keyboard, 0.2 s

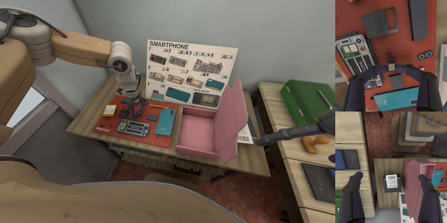R 289 266 90, 0 100 0, -97 0 25, 126, tips 0 -74 146, 0 74 147. L -147 509 366, 0 100 1, 41 -1 91, 12, tips 0 16 130, 0 -13 131. Base. Camera 542, 0 80 59, 100 0 0

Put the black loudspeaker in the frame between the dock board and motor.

L> d18 s35 q5 x12
